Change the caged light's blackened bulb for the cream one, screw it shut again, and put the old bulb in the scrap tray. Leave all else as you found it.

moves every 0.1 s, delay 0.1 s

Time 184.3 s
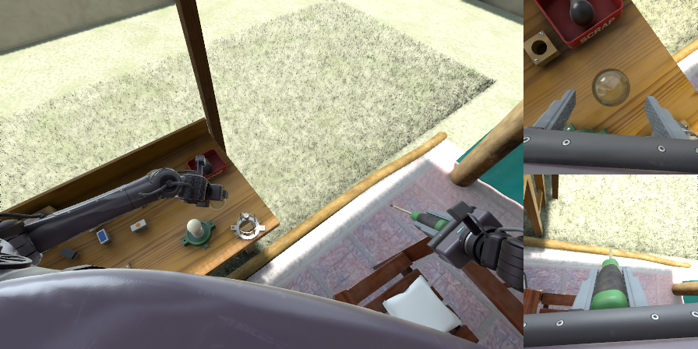C558 R593634302495577564569456558029e622552191 L457687348504591540600500490088e393597274 E511557

L501524509
L500518508500500500495
L500514505
L500507502500500499494
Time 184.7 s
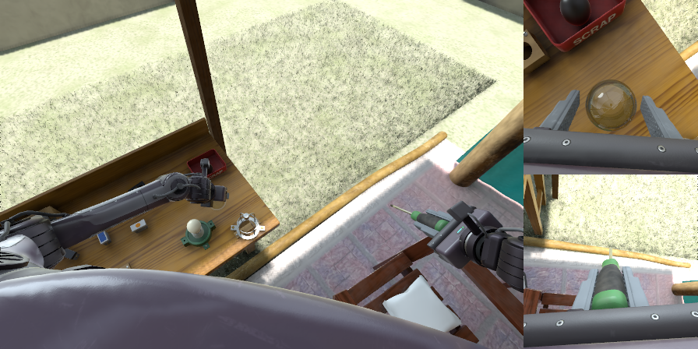C558 R593634302495577564569456558029e622552191 L457697352503592540600501491078e399601276 E511557

hold
hold
L499499499501500500495
hold
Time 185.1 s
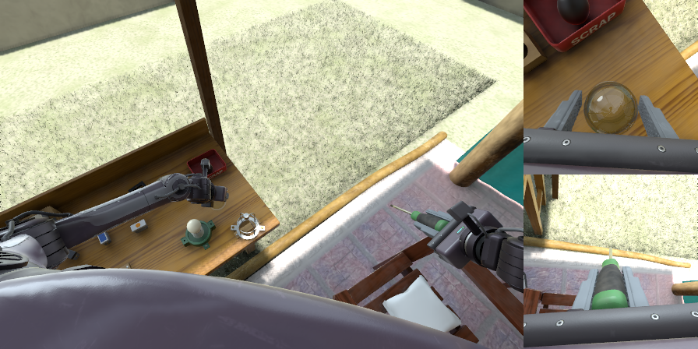C558 R593634302495577564569456558029e622552191 L458698352504592540600500491067e400602277 E511557

L499500499500500500495
hold
L500499500500500500495
hold
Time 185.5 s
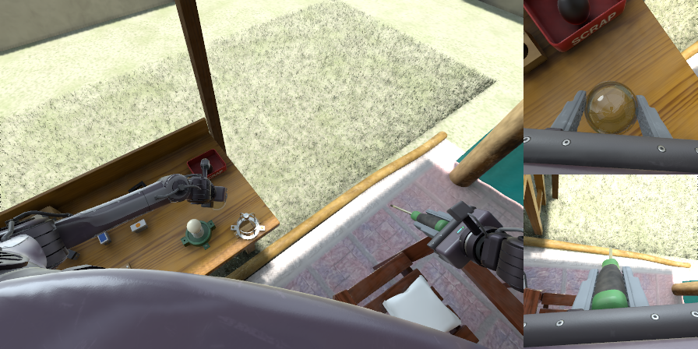C558 R593634302495577564569456558029e622552191 L457698352504591540600500490057e400602277 E511557

L500499499500500500495
hold
hold
hold
L499489499
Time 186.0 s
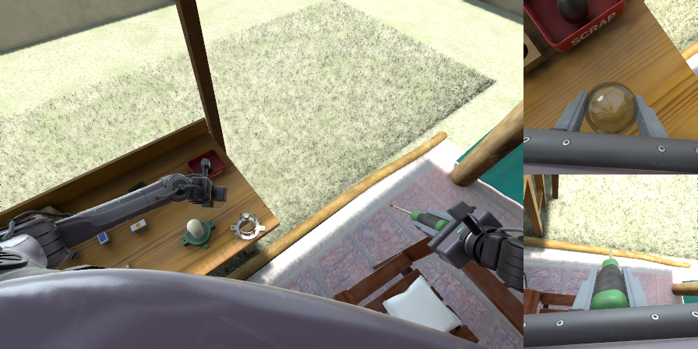C558 R593634302495577564569456558029e622552191 L458698352504591540600500490057e400602277 E511557

L499479500
L499470500500499500500
L499463499500497500500
L498457498500496500500
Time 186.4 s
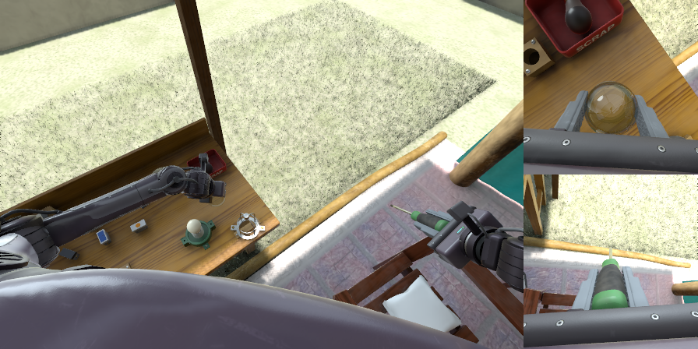C558 R593634302495577564569456558029e622552191 L458688352503591540600500492057e397600276 E511557

L497455494500495500500e493495496
L491464481500492500500
L485477466500490500500
L481487457500489500500
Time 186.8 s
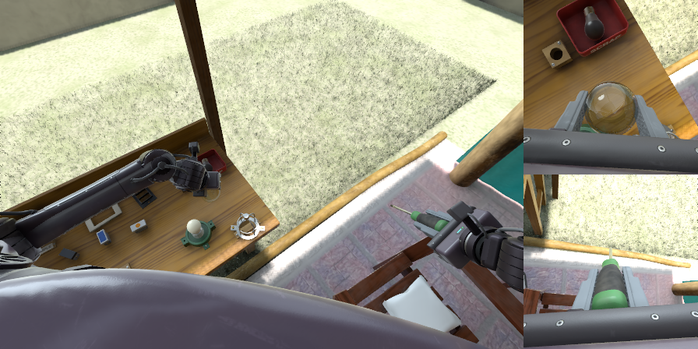C558 R593634302495577564569456558029e622552191 L455671347499591541600500502057e392597273 E511557

L479492454500488500500
L480495455500489500500
L482497459499490500500
L487502472499491500500
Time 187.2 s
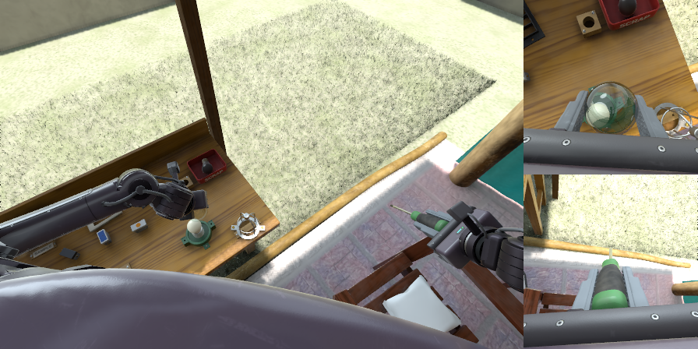C558 R593634302495577564569456558029e622552191 L446668326492591540598500520057e381586264 E511557

L493506484500492501500
L497504493
L499501497500499500500
hold
